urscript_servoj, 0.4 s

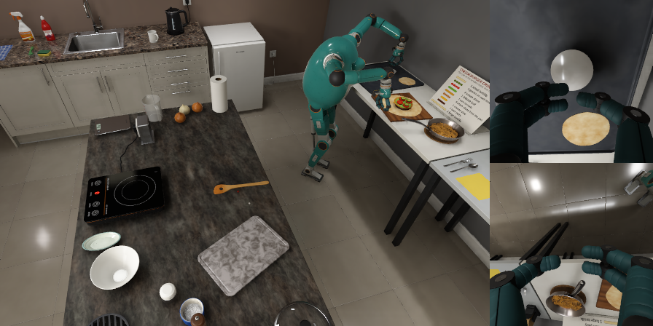R joints 76 97 -58 118 95 -85 -87, 409 -378 1051, 20 -6 -98, -61 77 -17, 26, tips 0 -22 129, 12 21 131, -12 21 131. L joints 45 104 -54 97 -78 71 48, 358 547 933, 1 1 -100, 75 66 1, 9, tips 0 15 128, 12 -11 130, -12 -11 130. Torso joints 485. Base. Camera 442 -2230 2151, -35 63 -69, 88 48 0
servoj([1.3299, 1.6848, -1.0102, 2.0588, 1.6543, -1.4775, -1.5189]) # right
rq_move(203) # right
set_thumb([0.000, -0.022, 0.129]) # right
set_index([0.012, 0.021, 0.131]) # right
set_middle([-0.012, 0.021, 0.131]) # right
servoj([0.7868, 1.8145, -0.9490, 1.6958, -1.3533, 1.2321, 0.8422]) # left
rq_move(236) # left
set_thumb([0.000, 0.015, 0.128]) # left
set_index([0.012, -0.011, 0.130]) # left
set_middle([-0.012, -0.011, 0.130]) # left
set_torso([0.485])
set_base([0.000, 0.000, 0.0000])

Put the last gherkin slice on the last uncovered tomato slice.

servoj([1.3300, 1.6848, -1.0100, 2.0598, 1.6543, -1.4777, -1.5178]) # right
set_index([0.012, 0.020, 0.130]) # right
servoj([0.7627, 1.8295, -0.9585, 1.6391, -1.3204, 1.2146, 0.7660]) # left
rq_move(180) # left
set_thumb([0.000, 0.029, 0.130]) # left
set_index([0.012, -0.027, 0.130]) # left
set_middle([-0.012, -0.027, 0.131]) # left
